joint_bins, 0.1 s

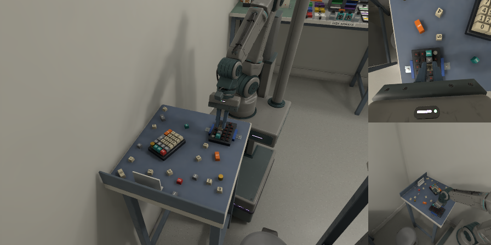R joints 24 -15 23 139 14 38 -19, 381 20 908, 30 4 -95, 15 -99 1, 14. Torso joints 363. Base. Camera 1063 278 1563, -63 -40 -66, -50 86 -4

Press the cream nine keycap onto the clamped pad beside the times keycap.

128 129 128 130 128 125 128 0 128 128 128 128
